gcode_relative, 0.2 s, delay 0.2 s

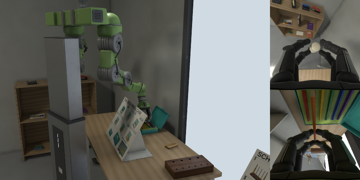R 421 -157 856, -21 -46 -86, 91 -42 0, 2, tips 18 -9 146, 18 8 146, -18 6 145, -18 -6 145. L 379 622 1321, 42 61 -67, 90 -35 25, 25, tips 18 21 147, 18 -20 147, -18 -20 147, -18 20 147. Base. Camera -743 -1280 1489, 66 71 -24, 73 -68 0

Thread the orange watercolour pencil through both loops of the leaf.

T1 G91 G1 X1.0 Y1.7 Z-16.3 A-0.3 B0.4 C0.0 S0.0
T2 G91 G1 X0.0 Y0.0 Z0.0 A0.0 B0.0 C0.0 S25.1
